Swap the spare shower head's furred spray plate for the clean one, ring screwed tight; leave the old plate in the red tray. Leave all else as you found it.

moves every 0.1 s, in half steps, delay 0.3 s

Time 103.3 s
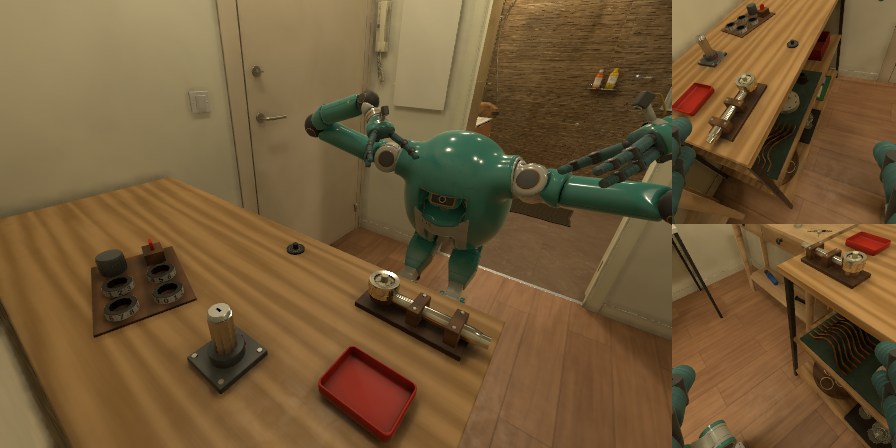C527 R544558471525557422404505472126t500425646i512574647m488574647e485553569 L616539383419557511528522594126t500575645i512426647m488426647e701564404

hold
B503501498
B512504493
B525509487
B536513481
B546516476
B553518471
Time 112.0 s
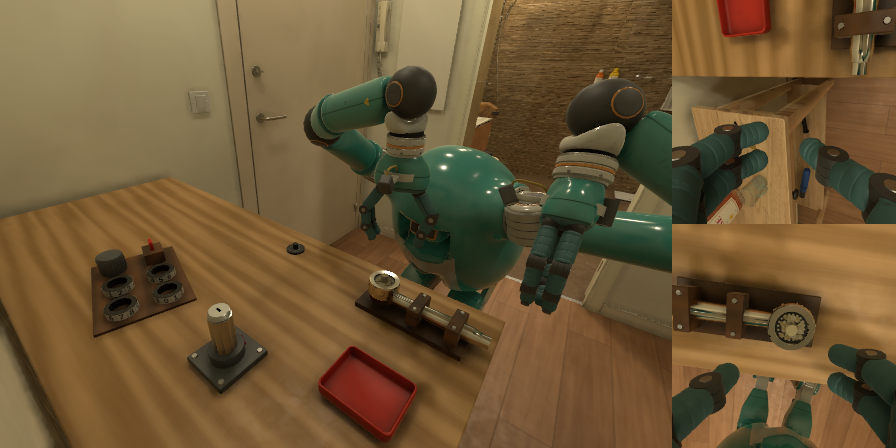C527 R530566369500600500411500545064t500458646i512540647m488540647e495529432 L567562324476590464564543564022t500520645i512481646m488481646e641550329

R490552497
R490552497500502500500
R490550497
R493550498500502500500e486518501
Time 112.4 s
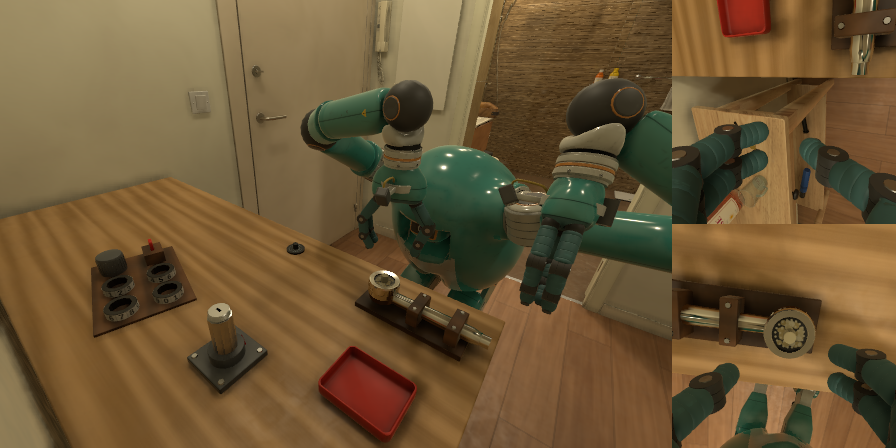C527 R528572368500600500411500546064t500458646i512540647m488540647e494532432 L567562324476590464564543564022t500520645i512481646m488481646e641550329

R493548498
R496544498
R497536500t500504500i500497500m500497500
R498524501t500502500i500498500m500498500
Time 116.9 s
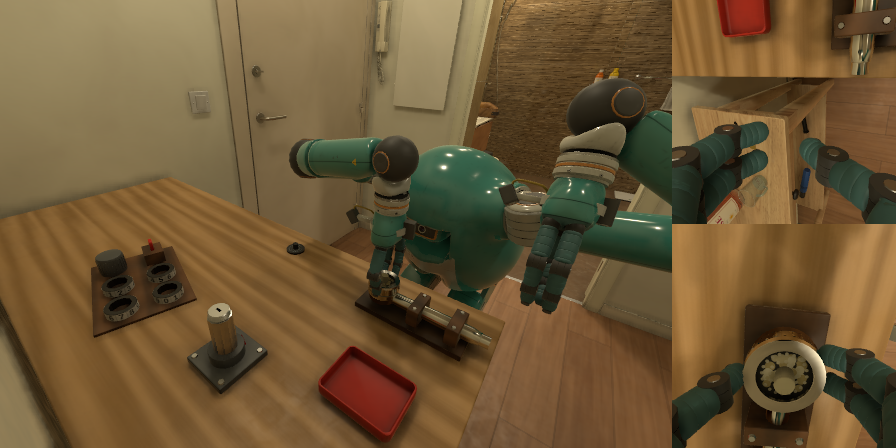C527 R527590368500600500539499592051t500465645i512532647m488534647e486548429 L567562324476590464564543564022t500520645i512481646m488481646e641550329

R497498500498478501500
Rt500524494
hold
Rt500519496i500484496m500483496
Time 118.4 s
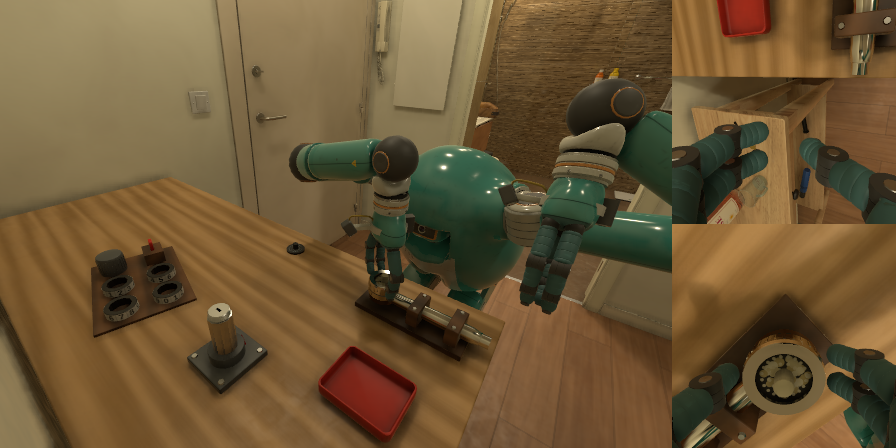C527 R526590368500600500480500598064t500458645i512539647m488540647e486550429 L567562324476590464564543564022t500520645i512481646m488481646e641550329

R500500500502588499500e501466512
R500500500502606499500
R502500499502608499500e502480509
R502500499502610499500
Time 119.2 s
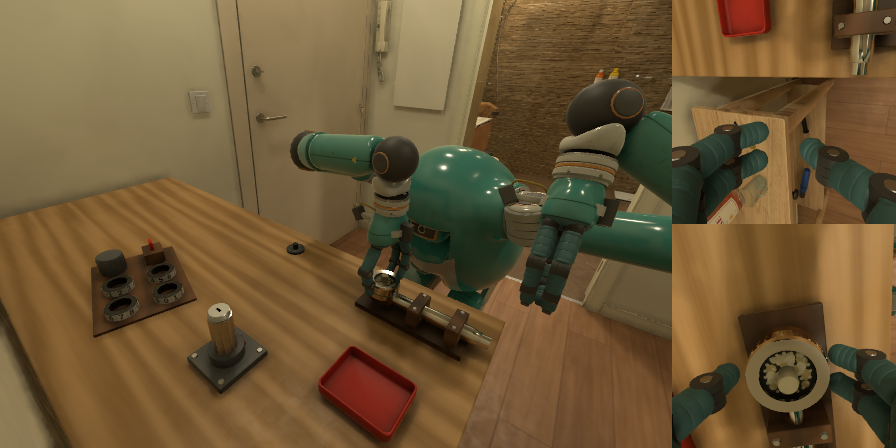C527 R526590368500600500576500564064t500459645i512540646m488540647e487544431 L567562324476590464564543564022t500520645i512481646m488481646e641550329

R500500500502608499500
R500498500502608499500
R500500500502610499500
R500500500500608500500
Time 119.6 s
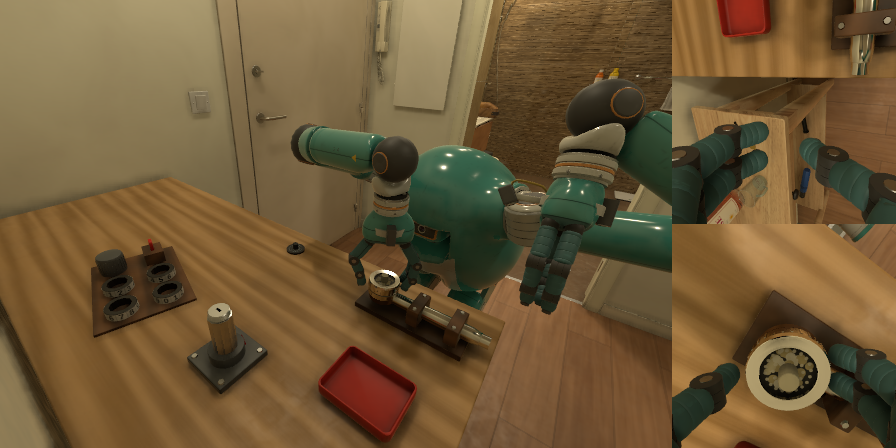C527 R526590368500600500599500487064t500459645i512540647m488540647e488540432 L567562324476590464564543564022t500520645i512481646m488481646e641550329

R500500500502608499500
R500500500502608499500e506482505
R502500499502608499500
R503498500502610499500e509476508
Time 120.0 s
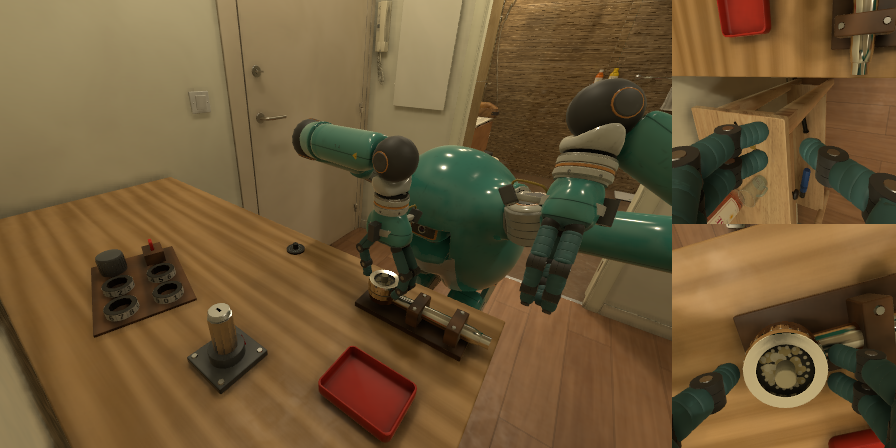C527 R526590368500600500557500418064t500459645i512540647m488540647e488538433 L567562324476590464564543564022t500520645i512481646m488481646e641550329

R500500500500608500500
R500500500500610500500
R500500500500610497500e510476507
R500500500502610499500
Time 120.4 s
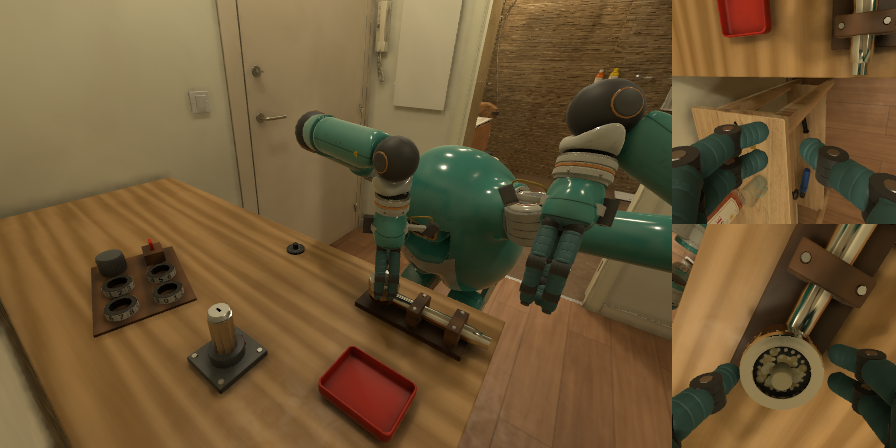C527 R526590368500600500478500402064t500459645i512540647m488540647e490533434 L567562324476590464564543564022t500520645i512481646m488481646e641550329

R500498500502608499500t500504500i500496500m500496500e507490502
R500500500502608499500t500505500i500495500m500495500e497504500
R500500500502602499500t500505500i500495500m500495500
R500500500500564500500t500499500i500495500m500495500
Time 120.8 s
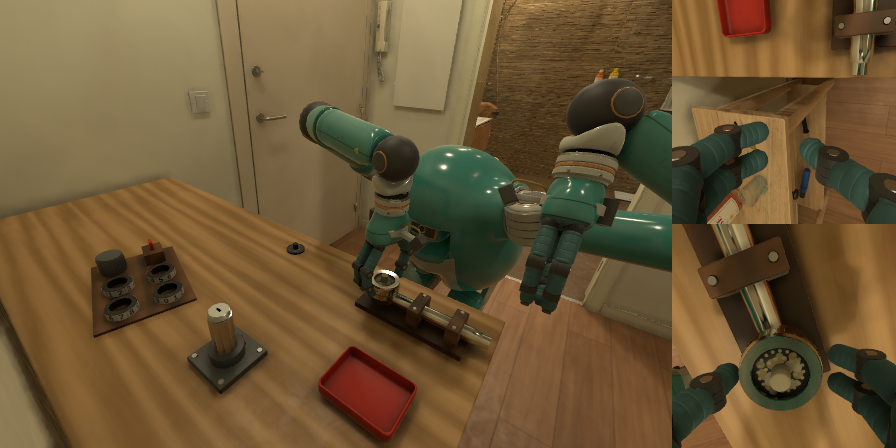C527 R526590368500600500413500450064t500459645i512540647m488540647e493528435 L567562324476590464564543564022t500520645i512481646m488481646e641550329

R499500498500514500500t500499500i500495500m500495500
R497500500500458500500t500508499i500495499m500494499
R500498500498412501500t500521496i500487497m500487497
R500498500498394501500t500531491i500480495m500481495e489520496
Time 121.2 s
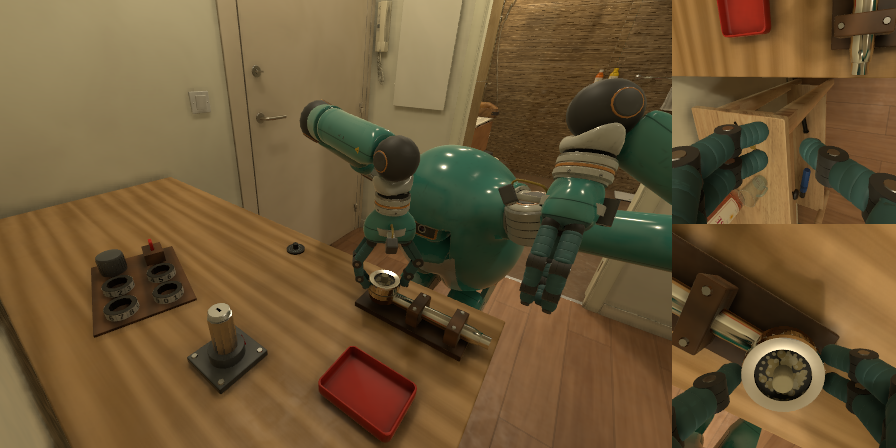C527 R526590368500600500400500506056t500461645i512534647m488535647e493528435 L567562324476590464564543564022t500520645i512481646m488481646e641550329

R498496501498392501500i500481495m500481495
R497496500498390501500t500528492i500480495m500480495e492518496
R496496501498390501500t500526494i500482496m500482496
R496494501498392501500t500524494i500483496m500483496
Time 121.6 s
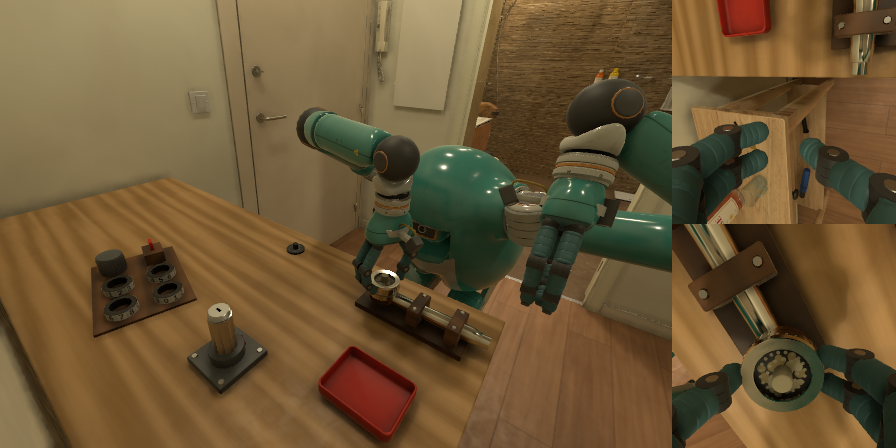C527 R527590368500600500416500446051t500464645i512532646m488532647e491531434 L567562324476590464564543564022t500520645i512481646m488481646e641550329

R494494499498392501500t500523494i500484496m500484496e494516495
R494494499498392501500t500521495
R494494499497392502500i500485497m500485497e497504500
R494494499497392502500
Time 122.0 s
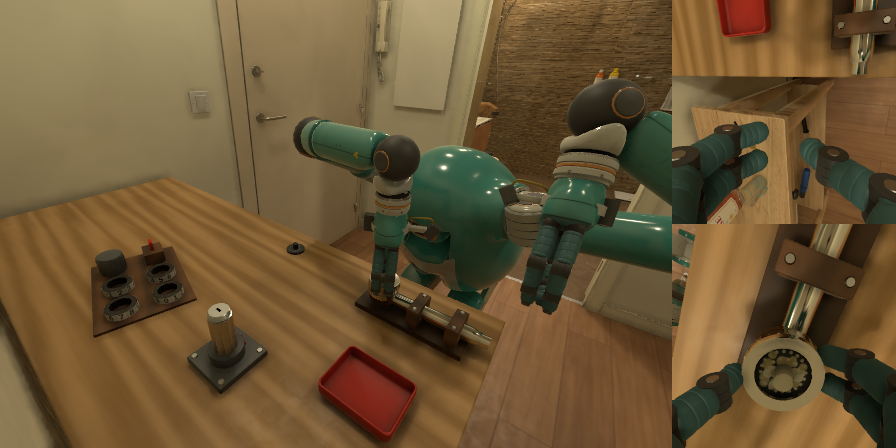C527 R527590368501600500484500401051t500464645i512532646m488533647e489537433 L567562324476590464564543564022t500520645i512481646m488481646e641550329

R494494499498392501500t500520496e496512498
R493494498498390501500t500519496
R493494498498392501500t500518496e498512497
R496496498497392502500
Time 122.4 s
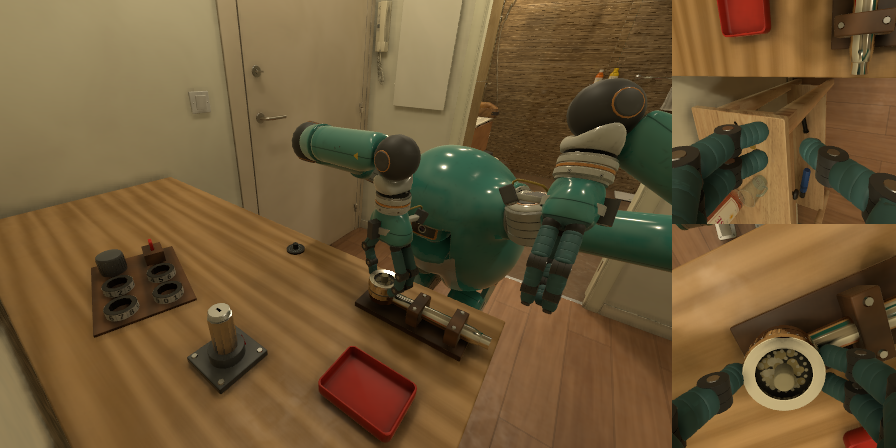C527 R527590368500600500562500422051t500464645i512533647m488533647e488539432 L567562324476590464564543564022t500520645i512481646m488481646e641550329

R496496498496392501500t500517496i500484496m500485496
R495496496497392500500t500516496e498510497
R496496498498390501500t500516497i500485497
R496494498498392501500
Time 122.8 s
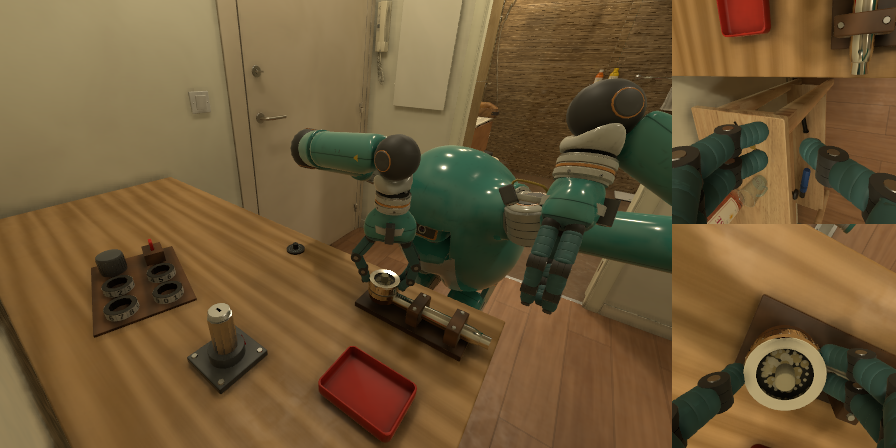C527 R527590368500600500600500493052t500465645i512534647m488534647e487543431 L567562324476590464564543564022t500520645i512481646m488481646e641550329

R496496498498392501500i500484496m500483496e499512496
R496496498498392501500
R497496500498390501500e500506497
R497496500498392501500
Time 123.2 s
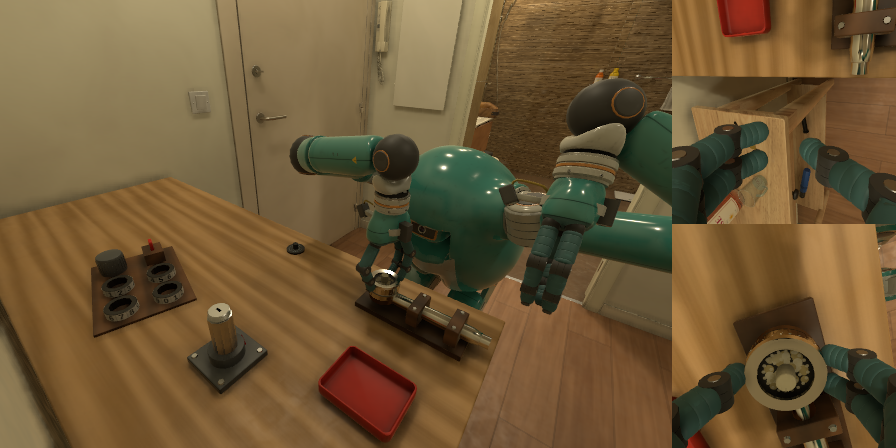C527 R527590368500600500573499569052t500465645i512534647m488535647e487546430 L567562324476590464564543564022t500520645i512481646m488481646e641550329

R497496500498398501500
R497496500498436501500
hold
hold
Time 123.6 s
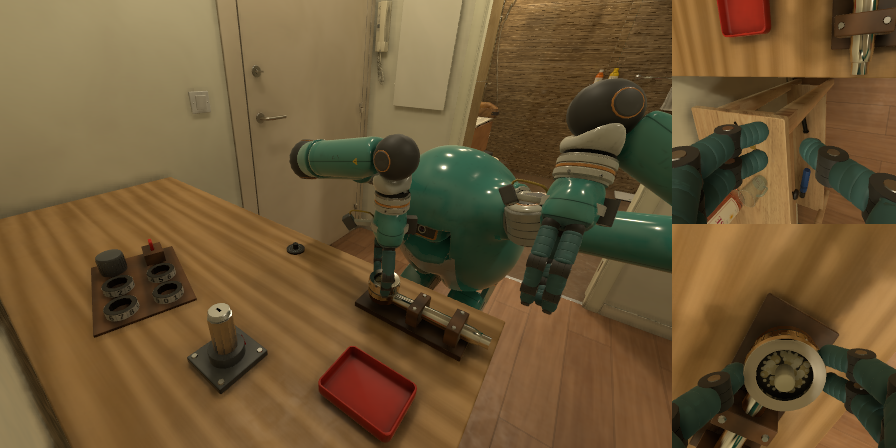C527 R527590368500600500499500600052t500465646i512533646m488534647e487549429 L567562324476590464564543564022t500520645i512481646m488481646e641550329

Rt500518496i500486497m500485497
Rt500514497i500489498m500489498
Rt500505499i500496499m500496499
R494498499t500499500i500501500m500501500
R494500499t500498500i500502500m500502500
R497502500500508500500t500497500i500503500m500503500
R500502500502546499500t500496500i500504500m500504500e501492502
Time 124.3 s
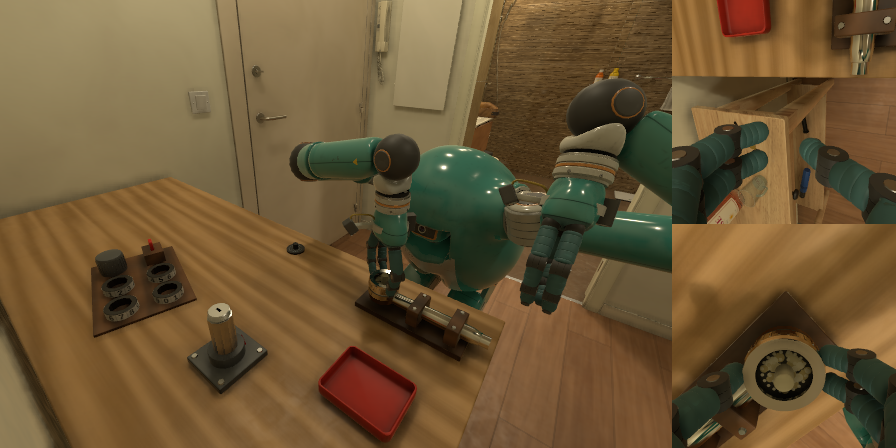C527 R527590368500600500480500598053t500464646i512534646m488534647e487550429 L567562324476590464564543564022t500520645i512481646m488481646e641550329

R500502500502588499500t500496500i500505500m500505500
R500500500500606500500t500498500m500503500
R500498500500608500500e501484504
R500500500502608499500
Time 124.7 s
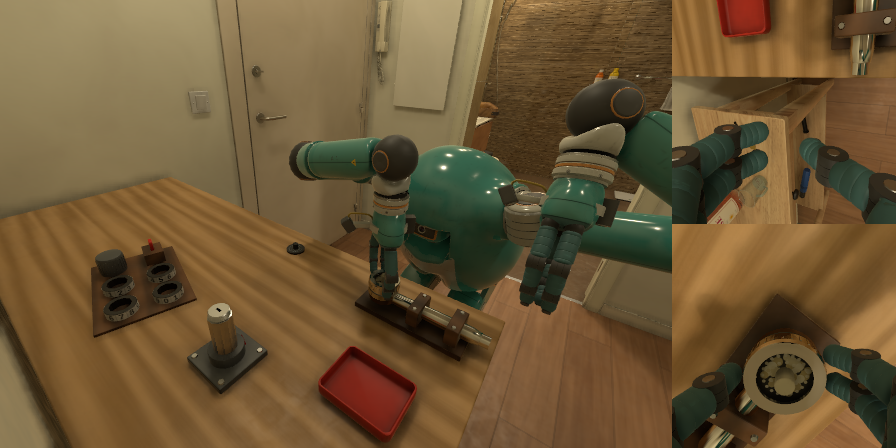C527 R526590368500600500504500600060t500460646i512537646m488538647e487549429 L567562324476590464564543564022t500520645i512481646m488481646e641550329

R502500499502610499500e502484506
R502502499502610499500
R500498500502608499500
R501500502502608499500e500484507
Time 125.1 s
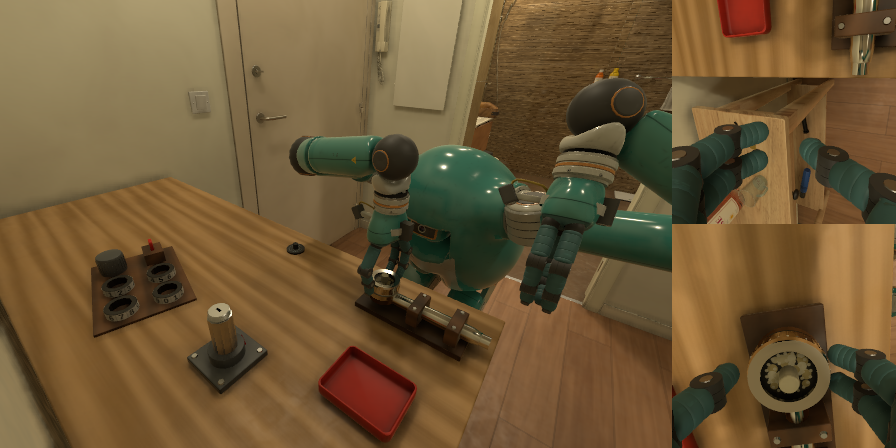C527 R526590368500600500576500565064t500458646i512539646m488540647e487547430 L567562324476590464564543564022t500520645i512481646m488481646e641550329

R500500500500610500500
R500498500500608500500
R500500500500608497500e502482506
R500500500502608499500
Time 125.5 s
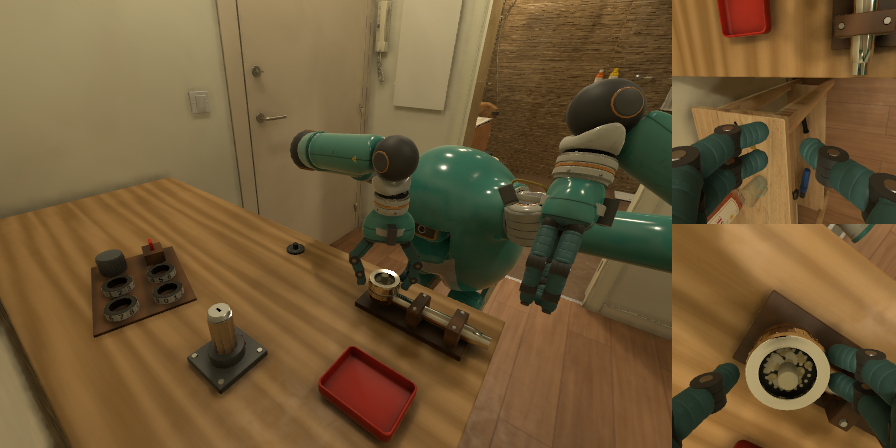C527 R526590368500600500599500487064t500458646i512540646m488540647e487544431 L567562324476590464564543564022t500520645i512481646m488481646e641550329

R500500500502608499500
R500502500502610499500e505482506
R500500500502610499500
R502498499502608499500
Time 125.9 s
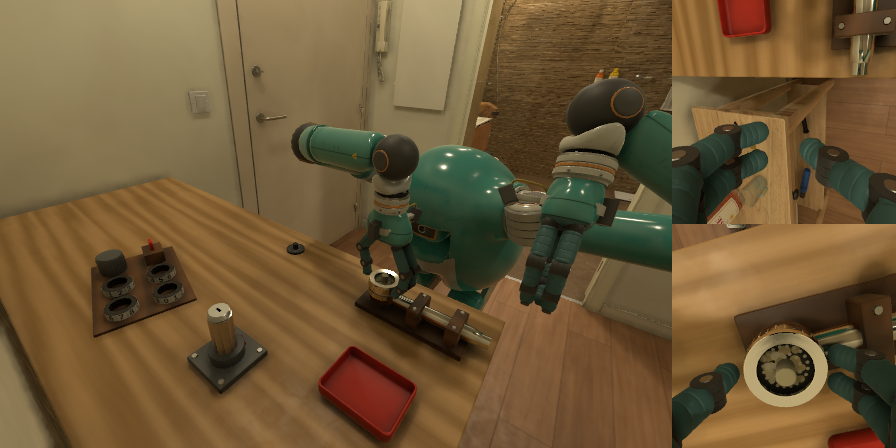C527 R526590368500600500558500418064t500458646i512540646m488540647e488540432 L567562324476590464564543564022t500520645i512481646m488481646e641550329

R500498500500608500500e508478507
R500500500500610500500
R500500500502610499500t500504500i500496501m500496500e510476507
R500500500500608497500t500505500i500495501m500495500
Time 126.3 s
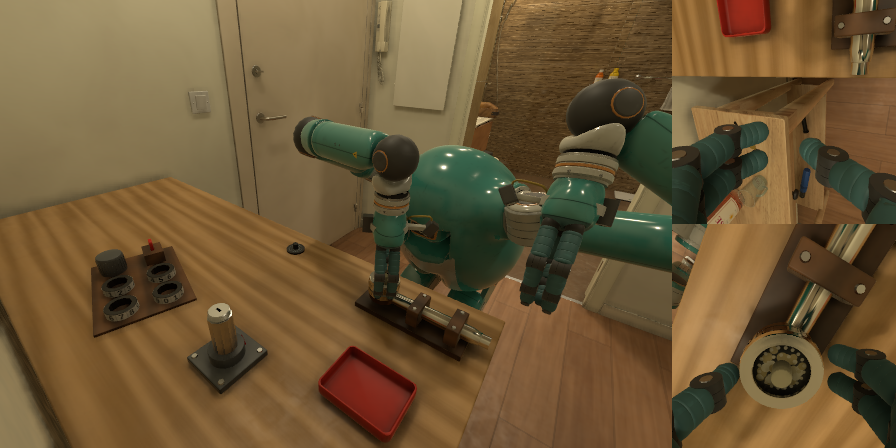C527 R526590367500600500478500402064t500458646i512540646m488540647e489536433 L567562324476590464564543564022t500520645i512481646m488481646e641550329

R500498500499600498500t500505500i500495500m500495500
R500500500500562500500t500499500i500495500m500495500
R502500499500516500500i500495500m500495500
R499500498500458500500t500508499i500495499m500495499e499504498
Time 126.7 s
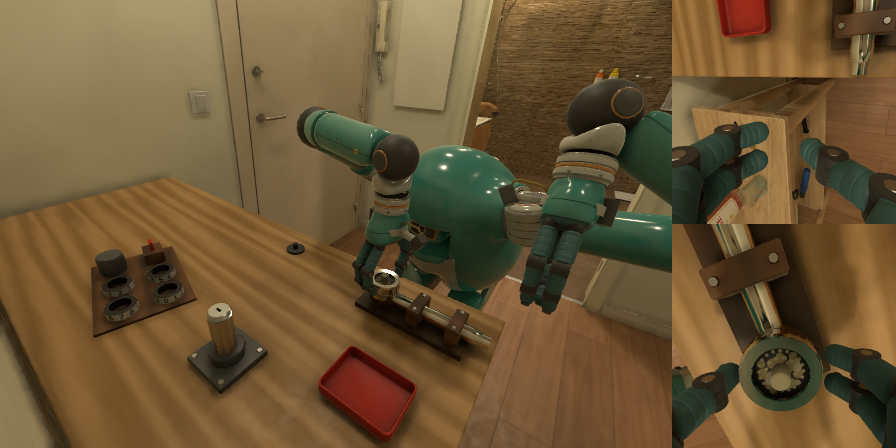C527 R526590368500600500414500450059t500460646i512536647m488537647e491531435 L567562324476590464564543564022t500520645i512481646m488481646e641550329

R498498501500412500500t500520496i500488497m500488497
R500498500498394501500t500530492i500480495m500481495
R498496501498390501500i500480495m500481495e492518493
R497496500498390501500t500528492i500479494m500480495
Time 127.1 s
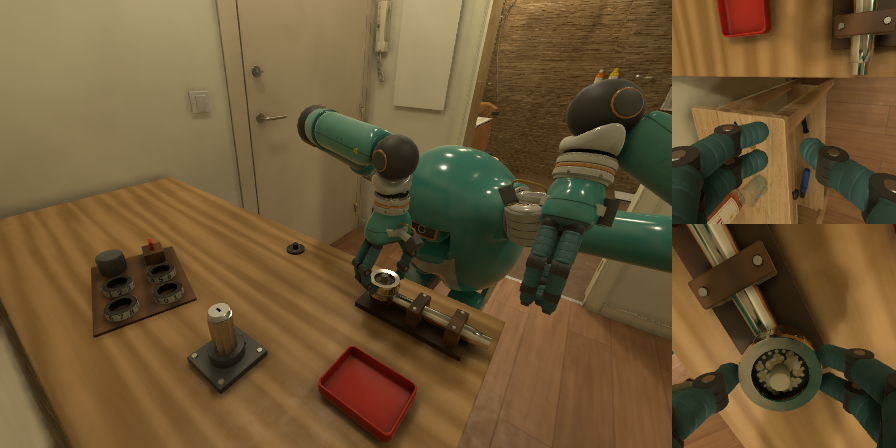C527 R526590368500600500416500445054t500461646i512532647m488532647e492530435 L567562324476590464564543564022t500520645i512481646m488481646e641550329

R497494500498392501500t500525493i500480495m500482495
R496494501498390501500t500523494i500482495m500483496e495514496
R496494501498390501500t500522495i500483496m500484496
R496492501497390502500t500521495
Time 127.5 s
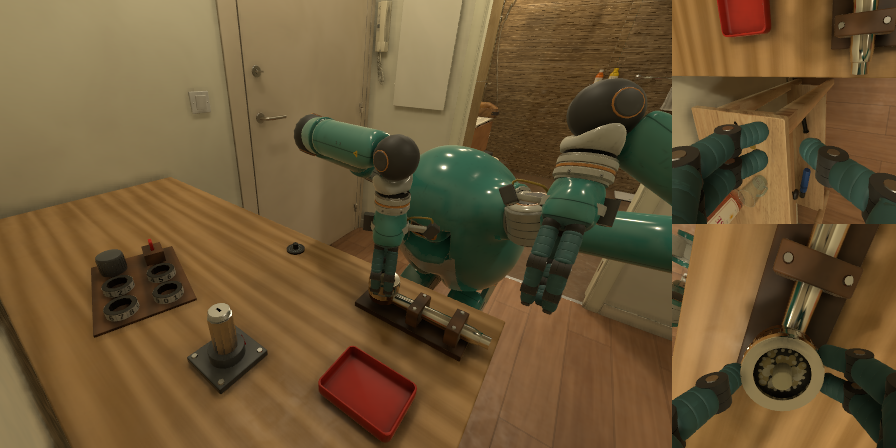C527 R527590368500600500474500404051t500463645i512532646m488532646e489535433 L567562324476590464564543564022t500520645i512481646m488481646e641550329

R494494499497392502500t500520495i500483496e495514496
R494494499498392501500t500519496i500483496m500484497
R494494499498394501500
R494494499498392501500e496510501
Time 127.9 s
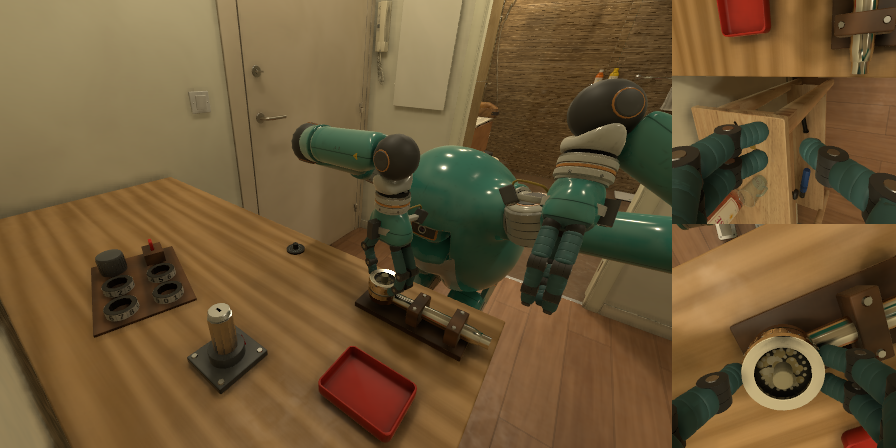C527 R527590368500600500563500422051t500464645i512533647m488532646e488540432 L567562324476590464564543564022t500520645i512481646m488481646e641550329

R494494499498392501500t500518496i500483496m500484496
R494494499497392502500t500517496
R494494499498392501500e497508500
R494494499498390501500t500516497i500483496
